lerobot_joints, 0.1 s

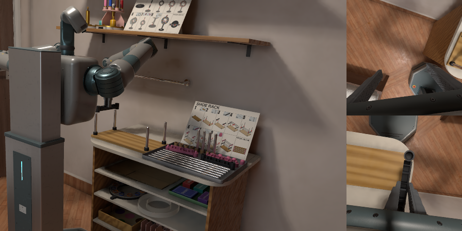R joints 112 -9 -113 84 -63 68 86, 532 172 199, -1 0 -100, 5 100 0, 21. L joints 92 84 -74 123 -80 105 -117, 419 481 260, 0 0 -100, 39 -92 0, 128. Torso joints 666. Base. Camera -956 -1132 602, 85 47 -22, 50 -86 8
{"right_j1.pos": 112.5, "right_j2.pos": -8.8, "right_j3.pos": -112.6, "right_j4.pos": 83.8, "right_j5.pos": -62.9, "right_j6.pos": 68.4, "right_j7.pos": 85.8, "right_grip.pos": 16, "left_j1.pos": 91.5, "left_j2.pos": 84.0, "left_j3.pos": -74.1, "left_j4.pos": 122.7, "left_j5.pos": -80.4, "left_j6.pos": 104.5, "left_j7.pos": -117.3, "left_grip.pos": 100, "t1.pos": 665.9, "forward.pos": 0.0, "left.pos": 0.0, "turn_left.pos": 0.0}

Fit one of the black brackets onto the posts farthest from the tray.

{"right_j1.pos": 111.4, "right_j2.pos": -10.3, "right_j3.pos": -113.2, "right_j4.pos": 82.6, "right_j5.pos": -63.7, "right_j6.pos": 67.6, "right_j7.pos": 86.3, "right_grip.pos": 0, "left_j1.pos": 91.6, "left_j2.pos": 83.9, "left_j3.pos": -74.1, "left_j4.pos": 122.8, "left_j5.pos": -80.4, "left_j6.pos": 104.5, "left_j7.pos": -117.2, "left_grip.pos": 100, "t1.pos": 665.9, "forward.pos": 0.0, "left.pos": 0.0, "turn_left.pos": 0.0}
